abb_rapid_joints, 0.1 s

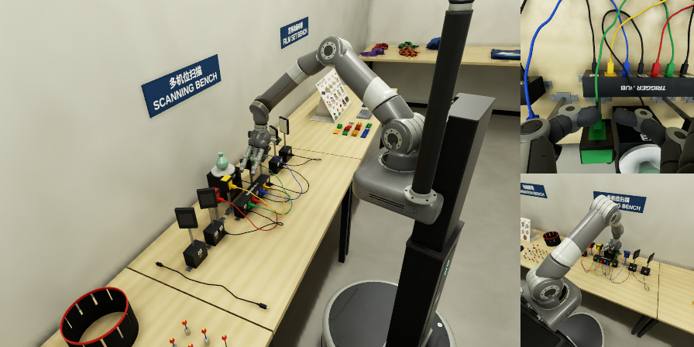R joints 16 51 26 87 -36 51 -99, 693 45 167, 5 8 -100, -22 97 6, 18, tips 0 -22 158, 30 125 157, 0 19 160, -30 124 157. Torso joints 875. Base. Camera -272 1027 956, 60 -60 -52, -74 -67 -8
MoveAbsJ [15.6,50.9,26.1,87.2,-36.3,51.2,-98.7], vmax, fine, tool0;
g_MoveTo 18.0;
Set_thumb [0.0,-22.1,157.8];
Set_index [30.3,124.6,157.1];
Set_middle [0.0,19.2,160.1];
Set_ring [-30.3,124.4,157.2];
Set_torso [875.3];
Set_base [0.0,0.0,0.0];

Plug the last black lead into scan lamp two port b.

MoveAbsJ [12.2,44.6,24.0,96.9,-32.9,45.1,-82.8], vmax, fine, tool0;
g_MoveTo 17.4;
Set_index [30.3,124.2,157.9];
Set_middle [0.0,19.6,160.5];
Set_ring [-30.3,124.8,156.9];
